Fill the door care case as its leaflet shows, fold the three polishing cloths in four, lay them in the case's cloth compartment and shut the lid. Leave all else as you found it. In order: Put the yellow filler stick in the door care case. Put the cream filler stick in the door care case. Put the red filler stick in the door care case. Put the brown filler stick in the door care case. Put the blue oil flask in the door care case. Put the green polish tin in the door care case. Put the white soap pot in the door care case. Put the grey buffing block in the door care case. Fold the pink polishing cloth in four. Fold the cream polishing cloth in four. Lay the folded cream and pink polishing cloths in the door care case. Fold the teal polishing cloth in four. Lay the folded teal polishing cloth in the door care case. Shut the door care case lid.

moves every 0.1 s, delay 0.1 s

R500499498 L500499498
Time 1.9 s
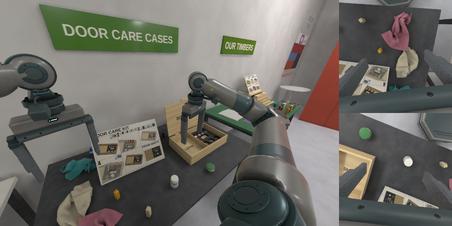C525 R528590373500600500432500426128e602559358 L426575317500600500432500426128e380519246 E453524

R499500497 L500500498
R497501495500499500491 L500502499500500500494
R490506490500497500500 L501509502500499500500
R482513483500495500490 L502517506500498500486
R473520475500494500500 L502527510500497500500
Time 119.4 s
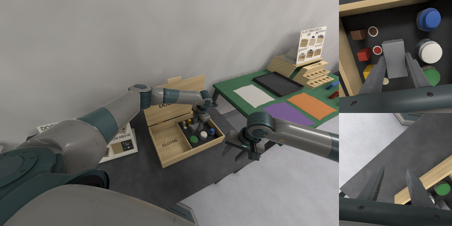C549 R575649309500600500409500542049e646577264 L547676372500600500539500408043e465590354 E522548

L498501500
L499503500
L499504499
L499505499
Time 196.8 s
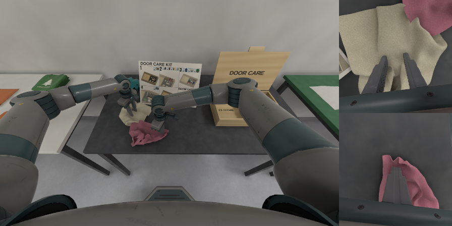C552 R488670343499600501458501409000e570581338 L436670382500600501458500409036e382582321 E500552

R510515495
R510515495
R510515495
R510515495
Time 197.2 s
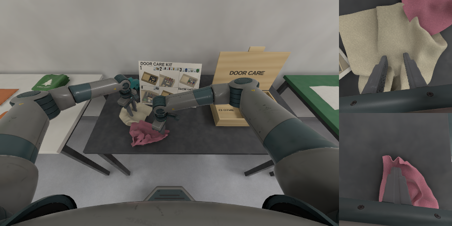C552 R489670342499600501458501409000e572581338 L436670382500600501458500409036e382582320 E500552

hold
hold
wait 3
R508515496
R509515496
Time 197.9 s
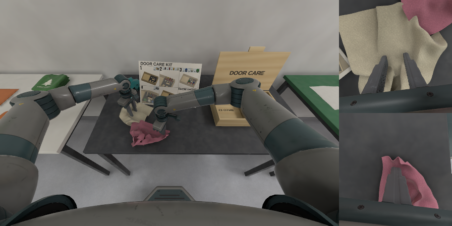C552 R490670342499600501458501409000e573581338 L436670382500600501458500409036e382582320 E500552

R510515495
R510515495
R511515495
R511515495
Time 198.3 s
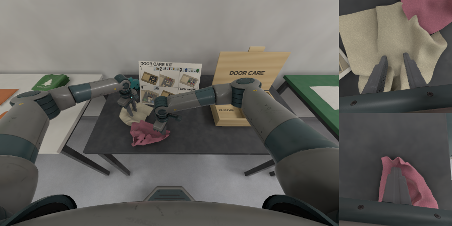C552 R491670341499600501458501409000e573581338 L436670382500600501458500409036e382582320 E500552

R511515495
R511515495
R511515494
R511515494
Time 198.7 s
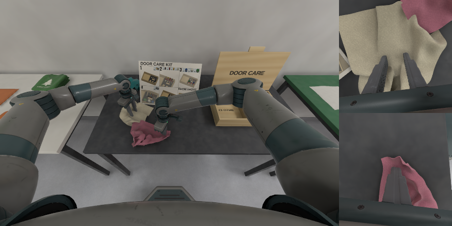C552 R492670341499600502458501409000e575581338 L436670382500600500458500409036e382582320 E500552

R511515494
R511515495
R510516495
hold
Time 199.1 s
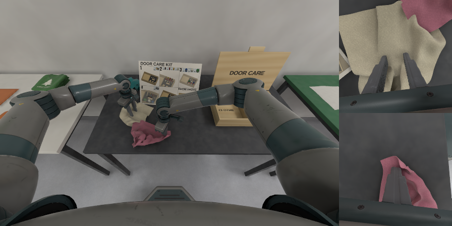C552 R493670340499600502458501409000e576581338 L436670382500600500458500409036e382582320 E500552

hold
hold
hold
R509518495
R509520495
R509522495
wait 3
R509523495
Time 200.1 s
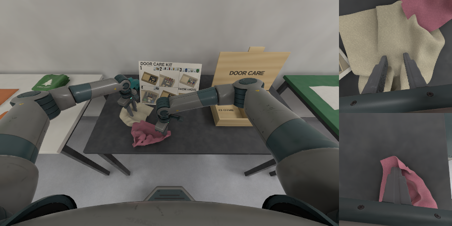C552 R493671341499600502458501409000e576581338 L436670382500600501458501409036e382582321 E500552

hold
R511522495
R512522494
R513522493
R514523493
R514523493
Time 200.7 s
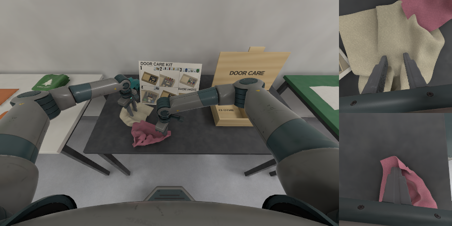C552 R493670340498600502458501409000e576581338 L437670382500600500458501409036e383582321 E500552

R515523492
R515523492
R515523492
R516523492 L497515499
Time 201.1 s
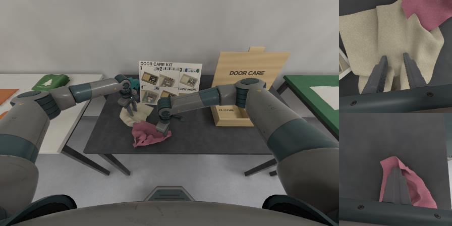C552 R494670340498600502458501409000e577581338 L437670382500600500458500409036e383582321 E500552

R516523492
R516523491497501497500
R516524491
hold
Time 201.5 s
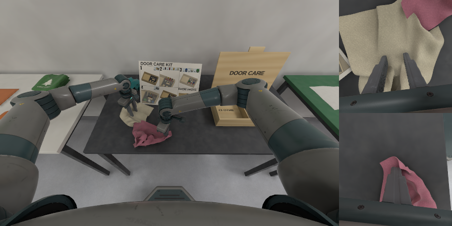C552 R495670340497600502458501409000e579581337 L437670382501600500458500409036e383582321 E500552

hold
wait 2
R515524492
R516524491
R517523491
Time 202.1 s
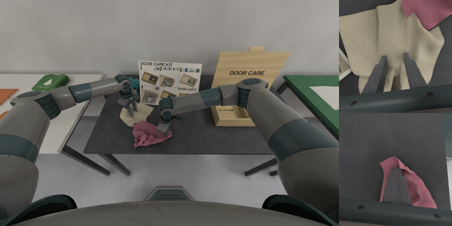C552 R495670340497600502458501409000e579581337 L437670382501600500458500409036e383582321 E500552

R517524491
R517524491
R517524490
R517524490
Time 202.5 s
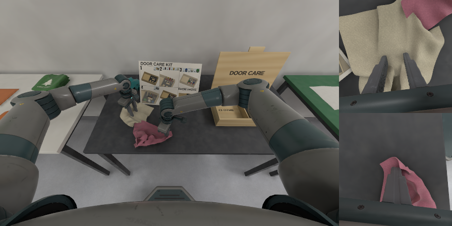C552 R496670339497600503458501409000e580581337 L437670382501600500458500409036e383582321 E500552

R518524490
R518524490
R518525490
R518525490
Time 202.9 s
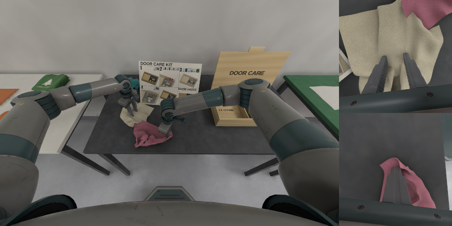C552 R497670339497600503458501409000e581581337 L437670382501600500458500409036e383582321 E500552

R518524490
R518524490
R518525490
hold
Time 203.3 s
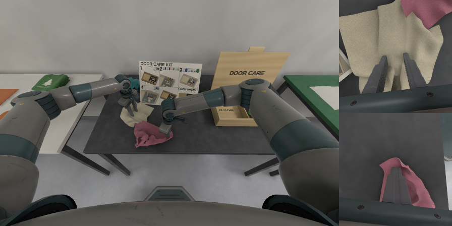C552 R498670338496600503458501409000e582581337 L438670382501600500458500409036e383582321 E500552

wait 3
R517525490
R518525490
R519524490
R519525489
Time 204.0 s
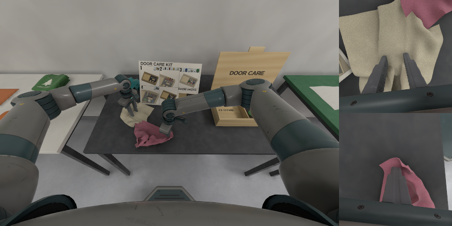C552 R498670338496600503458501409000e582581337 L438670382502600500458500409036e383582321 E500552

hold
R519525489
R519525489
R520525489
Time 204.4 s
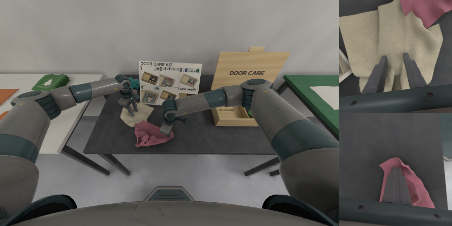C552 R499670338496600503458501409000e583581336 L438670382502600500458500409036e383582321 E500552

R519525489
R519525489
hold
hold
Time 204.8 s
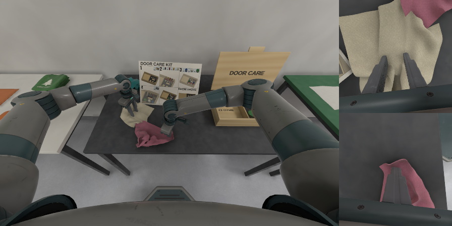C552 R499670338496600503458501409000e584581336 L438670382502600500458500409036e383582321 E500552

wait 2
R518524490
R518524489
R519525489
hold
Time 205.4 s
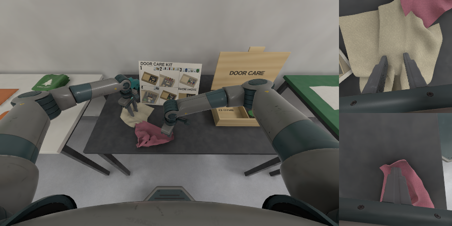C552 R500670337496600503458501409000e584581336 L438670382502600500458500409036e383582321 E500552

R519524489
R519524489
R520525489
R520525488
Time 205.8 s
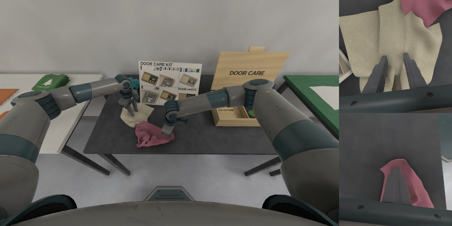C552 R501670337496600503458501409000e585581336 L438670382502600499458500409036e383582321 E500552

hold
R520525488
hold
hold
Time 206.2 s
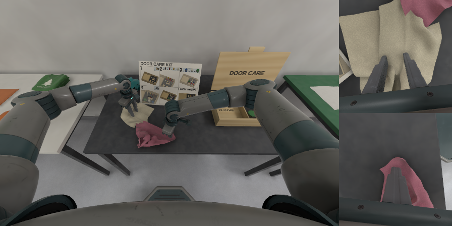C552 R501670337496600503458501409000e586581336 L438670381502600499458500409036e383582321 E500552

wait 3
R517524490
R518524489
R519524489
R519524489
R520525488
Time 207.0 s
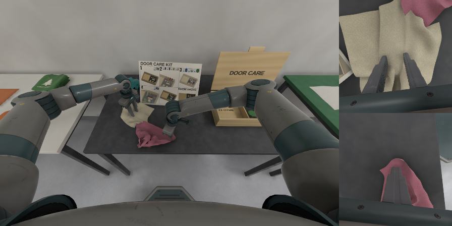C552 R502670336496600503458501409000e587581336 L438670381502600499458500409036e383582321 E500552

hold
R520525488
R520525488
R521525488
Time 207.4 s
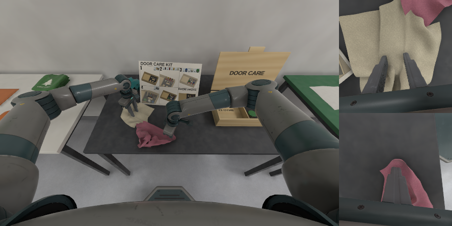C552 R502670336495600504458501409000e587581335 L439670381502600499458500409036e383582321 E500552

R520525488
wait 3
R517524490
R515520491
R512516493
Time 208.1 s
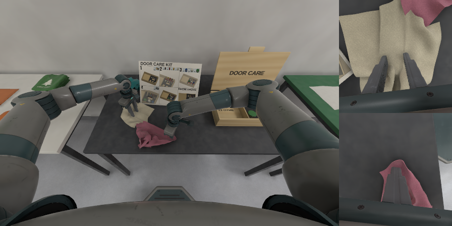C552 R503670335496600503458501409000e588581335 L438670381502600499458500409036e383582321 E500552

R508513495
R504511497
R501510498
R499509499
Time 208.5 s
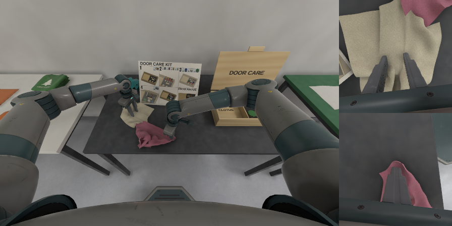C552 R503670335497600502458501409000e586580336 L438670381502600499458500409036e382582321 E500552

R497508500 L490515502
R496508501
R495508501
R495507502
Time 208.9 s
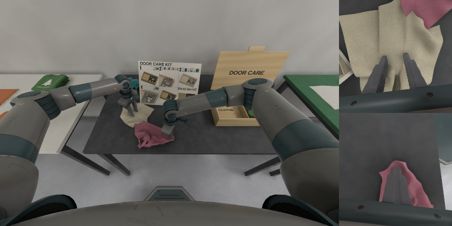C552 R501670336499600501458500409000e583580336 L438670381502600499458500409036e382582320 E500552

R494507502
R493507503
R492506503
R491506503
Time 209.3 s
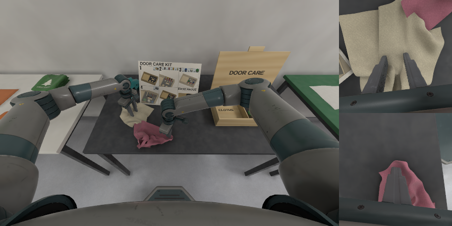C552 R498670337500600500457500410000e580580337 L437670381501600500458500409036e382582320 E500552

R491506504
R491506504
R491506504
R491506504
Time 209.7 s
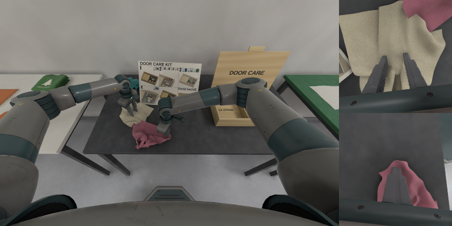C552 R496670338500600500457500410000e577580337 L437670382501600500458500409036e382582320 E500552

R490505504
R490505505 L494516498
R490506505
R490506505
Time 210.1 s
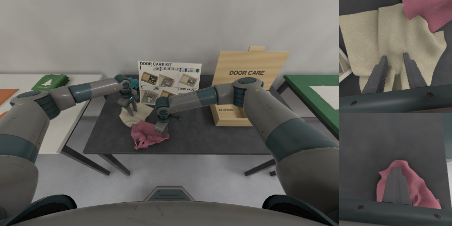C552 R493670339500600500457500410000e574580338 L436670382501600500457501409036e382582320 E500552

hold
hold
hold
R498505500
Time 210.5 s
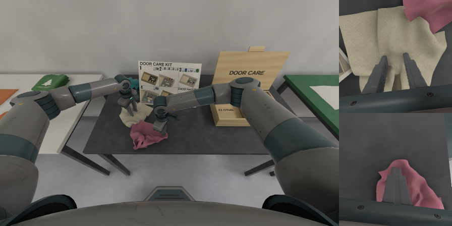C552 R491670341501600500457500410000e571581338 L436670382500600500457501410036e381582320 E500552

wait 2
L494514498
L494511498
L495509498
L495507498
hold
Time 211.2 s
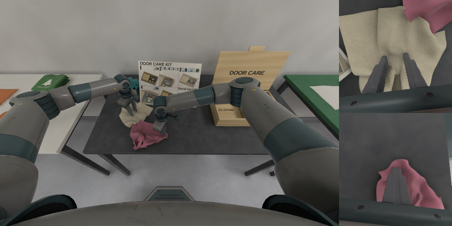C552 R491670340501600500457500410000e572580338 L436670382500600500457500410036e381582320 E500552

L496506498
hold
L498506498
hold
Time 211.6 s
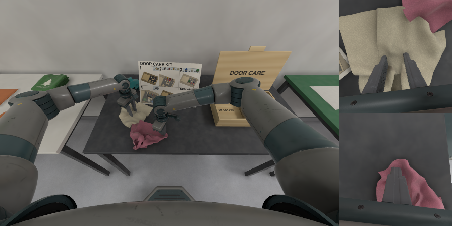C552 R491670340501600500457500410000e572580337 L436670381500600500458500409036e381582319 E500552

hold
R500499500500501500510
R500496499500503501523
R499487499500506501500
R500477499500508501539 L498505498
R500470499500509501500
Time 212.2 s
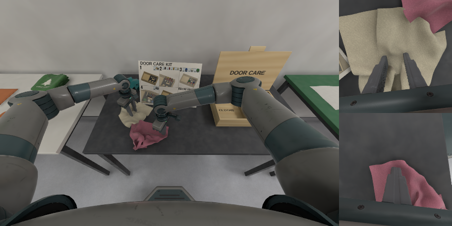C553 R491668340500600500453500411000e573580337 L436670381500600500458500409036e381581319 E500552

R500470500500510500540
R500475500500508500529
R500482500500506500500
R501490499
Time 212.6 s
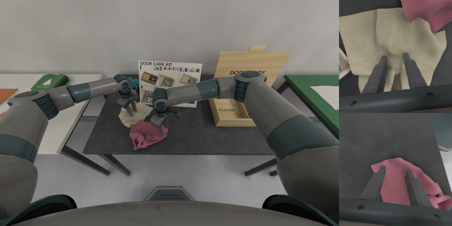C553 R491658340500600500445500417045e574575338 L436670381500600500458500409036e381581319 E500552

R501495499500502500500 L499506498
hold
hold
hold
R496500500500503500500
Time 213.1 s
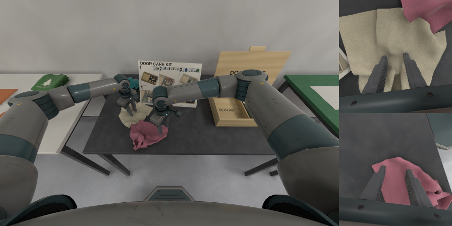C553 R491657340499600500442500418045e574573338 L436670381500600500458500409036e381581319 E500552

R490500501500506500500
R481500501500512500500
R474500502500516500500
R468500502500520500500 L499505498
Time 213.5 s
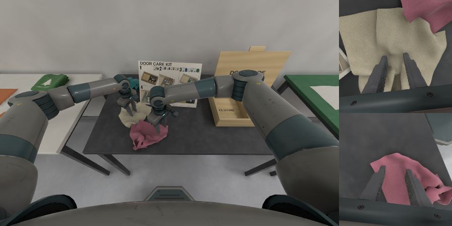C553 R487657340500600500435500424045e571574339 L436670381500600500458500409036e381581319 E500552

R467500503500521500500
R466500503500522500500
R466500503500522500500
R466499502500522500500
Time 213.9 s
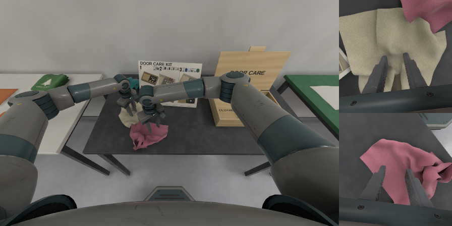C553 R476657341500600500419500442045e561576339 L436670381500600500458500409036e381581319 E500552

R467499502500521500500
R467499503501521500500
R467500503501521500500
R466500503501522501500
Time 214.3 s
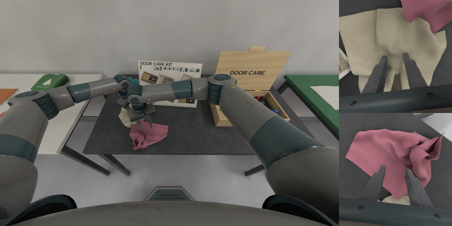C553 R464657342501600499406500465045e549578338 L436670381500600500458500409036e381581319 E500552

R466501502500522501500
R463504502500521501500
R462508501501519500500
R469512501501514500500
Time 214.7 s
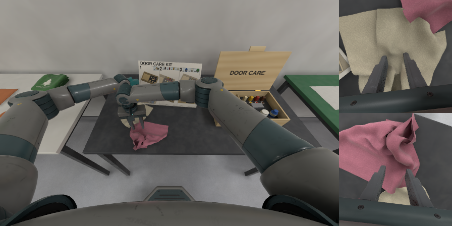C553 R452658343500600499401500489045e537579335 L436670381500600500458500409036e381581319 E500552

R480516500501509500500
R491519500
R497519500 L499505498
R499516500
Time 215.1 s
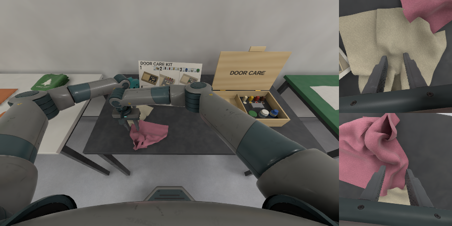C553 R445663344501600499400501500045e528582332 L436670381500600500458500409036e382581319 E500552

R500511499
R500506499
hold
hold
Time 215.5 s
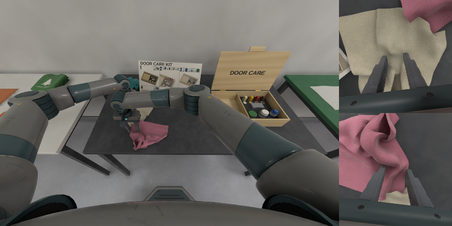C553 R445667344500600500400500500045e527585331 L436670381500600500457500409036e382581319 E500552

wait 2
R501501500
R501503500
R501504500
R501505499
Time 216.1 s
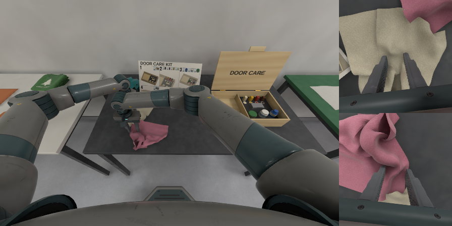C553 R445668344500600500400500500045e527585331 L436670381500600500458500409036e382581319 E500552

R501505499
R501505499
R501504499
R501504499
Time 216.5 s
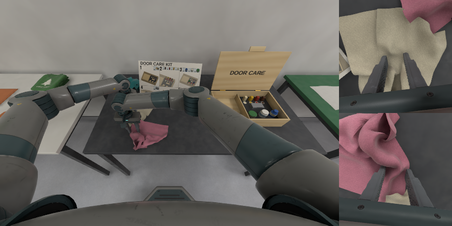C553 R445670344500600500400500500045e527586330 L436670381500600500458500409036e382581319 E500552

R501505499
R501499499
hold
hold
hold
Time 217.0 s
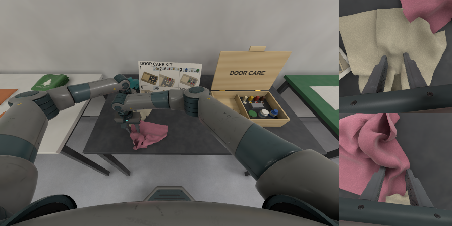C553 R445670344500600500400500500045e527586330 L436670381500600500458500409036e382581319 E500552

hold
hold
hold
R501500500
R501502500
hold
R501503500500500501492
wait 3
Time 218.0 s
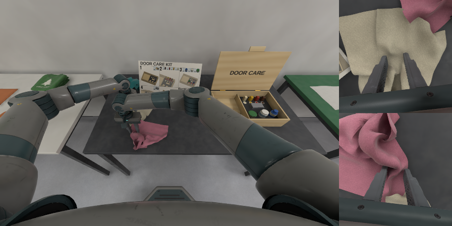C553 R445670344499600500400499500037e527587330 L436670381500600500458501409036e381581319 E500552

R501502500500500499493
hold
R501503499500500500494
hold
